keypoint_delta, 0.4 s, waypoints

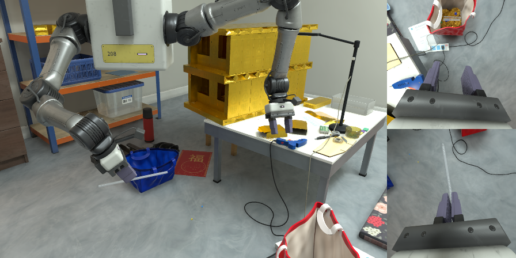R -189 435 719, 47 86 19, 38 0 -93, 5. L 329 420 1009, 9 90 -43, -98 1 -19, 47. Base. Camera 936, 0 38 93, 100 1 0

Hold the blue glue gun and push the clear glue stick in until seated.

R543502509486500515489500529 L595502540456514582443512494 B500500500
